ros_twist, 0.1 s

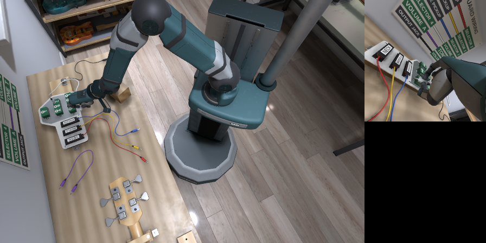R 285 -556 884, 1 -35 -94, 48 -82 31, 0, tips 18 35 106, 20 54 108, 7 45 63. Base. Camera 562 6 1712, -41 -12 -90, -35 94 3

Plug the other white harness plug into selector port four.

twist: {linear: {x: -0.022, y: -0.091, z: 0.039}, angular: {x: -0.39, y: 0.47, z: 0.34}}
gripper: {position: 0.001}
thumb: {thumb_x: 0.001, thumb_y: -0.021, thumb_z: 0.011}
index: {index_x: -0.001, index_y: 0.011, index_z: 0.011}
middle: {middle_x: 0.000, middle_y: 0.000, middle_z: 0.000}
cmd_vel: {linear: {x: 0.000, y: 0.000}, angular: {z: 0.00}}
